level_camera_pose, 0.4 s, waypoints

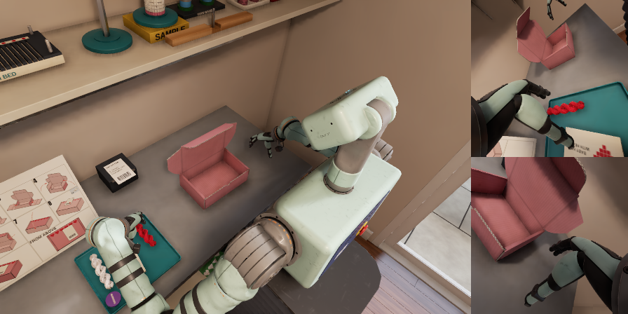R 201 885 869, 0 100 0, -82 0 58, 81, tips 13 -11 103, 18 89 104, 3 90 105. L -226 886 456, 0 100 0, -21 0 -98, 81, tips 13 10 103, 18 -86 105, 3 -90 105. Base. Camera 1017, 8 73 68, 99 -10 0
R550721467500600500418500558081t500500500i500500500m500500500 L444721364500600500479500402081t500500500i500500500m500500500 B500500500

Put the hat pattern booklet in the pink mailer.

Ri500501500m500499500 L437723356500600500447500415081i500497499
